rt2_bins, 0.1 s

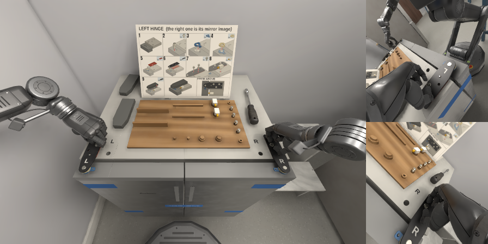R 411 -321 6, 2 1 -100, 97 24 3, 8, tips 18 30 106, 18 63 108, 7 44 74, -9 40 66, -21 39 59. L 414 307 9, -2 -4 -100, 37 93 -4, 6, tips 18 -31 106, 18 -62 108, 6 -43 72, -10 -41 62, -22 -40 57. Base. Head 0 43. Camera 128 0 465, 65 0 -76, 0 -100 0

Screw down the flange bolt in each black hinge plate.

0 128 128 128 128 128 154 234 128 128 128 128 128 128 128 128 128 128 128 128 128 128 128 128 128 128 129 128 153 236 128 128 128 128 128 128 128 128 128 128 128 128 128 128 129 128 128 128 128 128
